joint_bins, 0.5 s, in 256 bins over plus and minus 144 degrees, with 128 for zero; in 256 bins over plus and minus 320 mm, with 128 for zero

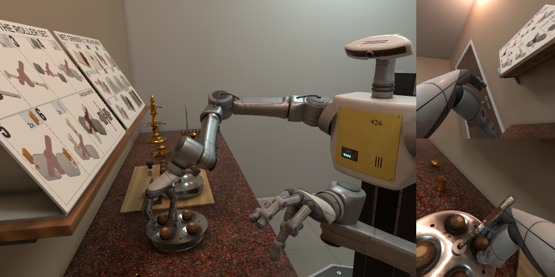R joints 84 59 -96 98 53 -53 81, 764 -254 61, 0 0 -100, 99 -11 0, 38, tips 14 23 134, 26 78 135, 6 78 136, -11 44 71. L joints 41 47 -48 115 -33 -71 94, 722 213 237, 89 2 -46, -44 -23 -87, 104, tips 9 10 133, 25 -111 135, 7 -113 136, -11 -44 71. Torso joints 578. Base. Camera 1027 575 558, -46 -85 -27, -87 49 -5

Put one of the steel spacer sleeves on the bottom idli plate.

129 133 129 131 131 127 126 82 128 129 128 128 127 128 128 127 128 128 128 128 128 128 128 128 128 128 128 255 128 128 128 128 128 128 128 128 128 128 128 128 128 128 128 128
